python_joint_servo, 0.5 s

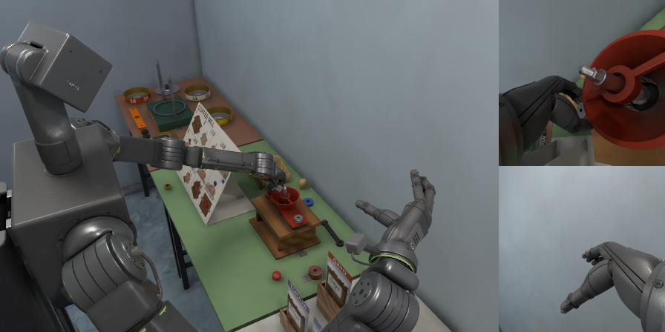R joints 25 38 19 109 98 -54 34, 523 -289 620, 26 96 -6, 89 -21 41, 81, tips 13 -10 103, 18 89 104, 3 90 105, -11 90 102, -24 88 86. L joints 49 30 -60 52 16 -59 53, 637 356 134, -11 27 -96, -92 -40 -1, 35, tips 13 -15 104, 20 -62 105, 5 -63 105, -8 -34 56, -18 -33 50. Torso joints 865. Base. Camera 112 -697 1058, 31 76 -57, 91 -41 -5
right.servo_j([0.429, 0.656, 0.332, 1.898, 1.706, -0.944, 0.598])
right.gripper.move(0.081)
right.move_thumb(0.013, -0.010, 0.103)
right.move_index(0.018, 0.089, 0.104)
right.move_middle(0.003, 0.090, 0.105)
right.move_ring(-0.011, 0.090, 0.102)
right.move_little(-0.024, 0.088, 0.086)
left.servo_j([0.853, 0.519, -1.046, 0.906, 0.286, -1.034, 0.917])
left.gripper.move(0.035)
left.move_thumb(0.013, -0.015, 0.104)
left.move_index(0.020, -0.062, 0.105)
left.move_middle(0.005, -0.063, 0.105)
left.move_ring(-0.008, -0.034, 0.056)
left.move_little(-0.018, -0.033, 0.050)
torso.move(0.865)
base.move(0.000, 0.000, 0.000)

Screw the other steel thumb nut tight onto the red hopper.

right.servo_j([0.431, 0.657, 0.330, 1.897, 1.704, -0.944, 0.599])
left.servo_j([0.854, 0.530, -1.042, 0.913, 0.297, -1.039, 0.904])
left.move_index(0.020, -0.064, 0.106)
left.move_middle(0.005, -0.064, 0.105)
